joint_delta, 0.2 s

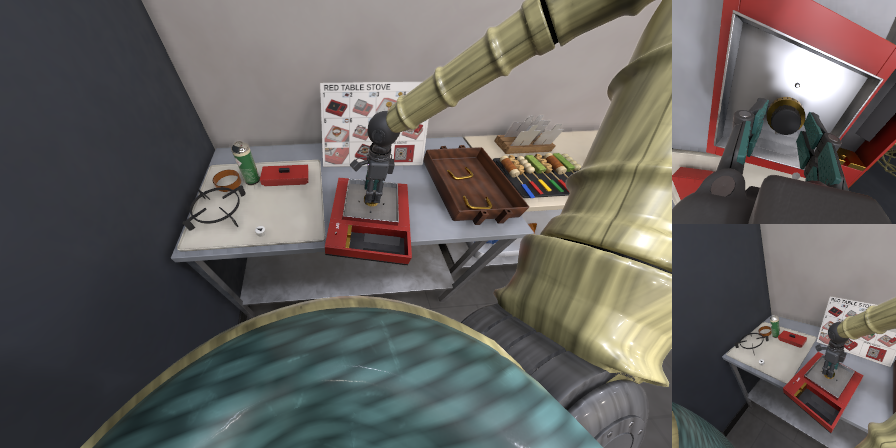R joints 143 37 14 121 -64 -43 156, 617 -310 105, 0 0 -100, -93 36 0, 52. Torso joints 615. Head -17 53. Camera 121 -23 655, 58 -18 -80, -30 -95 0

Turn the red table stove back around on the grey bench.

R502498497502496505508500
